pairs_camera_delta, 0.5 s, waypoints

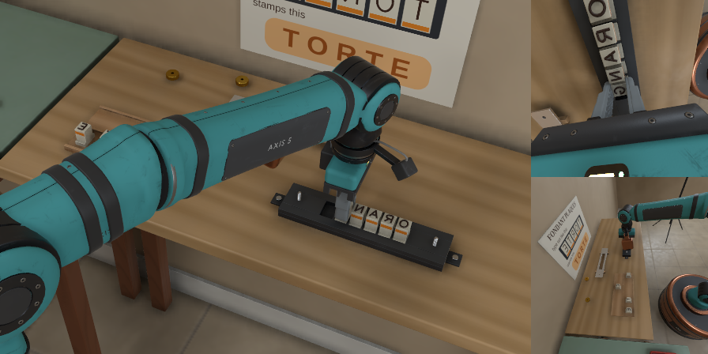R 125 46 1166, -2 71 71, -40 64 -65, 21. Camera 897, 2 -70 -71

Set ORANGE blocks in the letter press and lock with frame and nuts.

position x=+0 y=-1 z=-1 grip=+11
